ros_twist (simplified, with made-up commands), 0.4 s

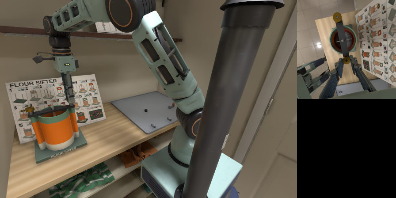R 489 278 238, 0 1 -100, 100 5 0, 25. Base. Camera -167 374 499, 70 -59 -40, -63 -78 6

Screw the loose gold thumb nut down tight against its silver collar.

twist: {linear: {x: 0.000, y: 0.000, z: 0.000}, angular: {x: -0.02, y: -0.01, z: -1.85}}
gripper: {position: 0.000}
cmd_vel: {linear: {x: 0.000, y: 0.000}, angular: {z: 0.000}}
